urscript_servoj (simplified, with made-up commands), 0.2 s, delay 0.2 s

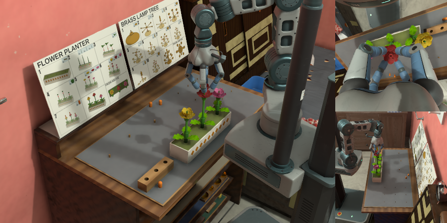R joints 49 -96 -3 115 -11 71 18, 336 101 264, -10 -1 -100, 76 64 -9, 37, tips 0 -28 157, 28 0 158, 0 27 157, -27 0 157. Torso joints 585. Camera -588 1130 1089, 61 -56 -57, -67 -74 1
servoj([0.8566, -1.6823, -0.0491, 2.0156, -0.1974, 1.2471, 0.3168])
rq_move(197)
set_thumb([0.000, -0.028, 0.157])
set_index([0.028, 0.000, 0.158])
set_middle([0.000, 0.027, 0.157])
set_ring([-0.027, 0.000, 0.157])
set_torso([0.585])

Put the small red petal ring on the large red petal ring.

servoj([0.8582, -1.6904, -0.0339, 2.0511, -0.1724, 1.1966, 0.2967])
rq_move(221)
set_thumb([0.000, -0.026, 0.157])
set_index([0.024, 0.000, 0.157])
set_middle([0.000, 0.024, 0.156])
set_ring([-0.024, 0.000, 0.157])
